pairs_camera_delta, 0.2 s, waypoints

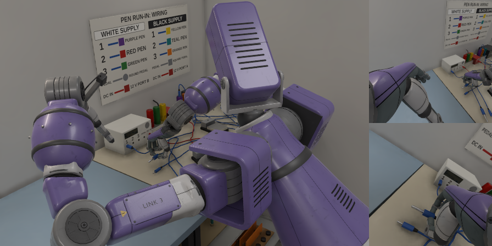R -98 132 1290, 1 94 34, -77 -21 61, 0, tips 17 35 106, 19 57 107, 7 44 64, -10 42 56. L -228 25 925, 41 65 64, 67 27 -69, 96, tips 15 12 123, 21 -106 124, 4 -106 125, -13 -107 122. Base. Camera 1456, -5 -92 -40

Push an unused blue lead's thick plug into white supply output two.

R: position x=-2 y=-18 z=-4 rotation rx=-2.3 ry=+10.2 rz=+2.0 thumb thumb_x=+3 thumb_y=+21 thumb_z=-12 index index_x=+4 index_y=-20 index_z=-13 middle middle_x=+0 middle_y=+1 middle_z=-1 ring ring_x=+0 ring_y=+1 ring_z=-1 | L: position x=+0 y=+0 z=+0 | base forward=+0 left=+0 turn_left=+0.0
